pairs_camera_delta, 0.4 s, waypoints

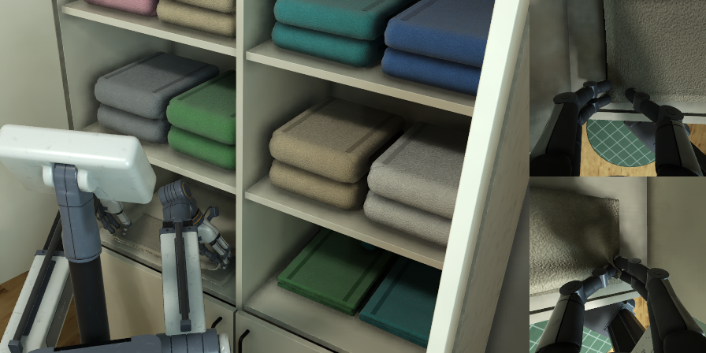R -115 225 1806, 43 73 52, 79 -4 -61, 1, tips 0 -11 145, 12 4 147, -12 9 147. L -423 151 1961, 11 73 67, 85 28 -45, 19, tips 0 19 146, 12 -17 147, -12 -17 146. Camera 2026, 2 -86 -51

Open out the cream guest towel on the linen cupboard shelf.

R: position x=+0 y=+0 z=+0 grip=-1 thumb thumb_x=+0 thumb_y=+13 thumb_z=-6 index index_x=+0 index_y=-10 index_z=-5 middle middle_x=+0 middle_y=-12 middle_z=-5 | L: position x=-5 y=-3 z=+3 grip=+16 thumb thumb_x=+0 thumb_y=+7 thumb_z=+0 index index_x=+0 index_y=-8 index_z=+0 middle middle_x=+0 middle_y=-8 middle_z=+0
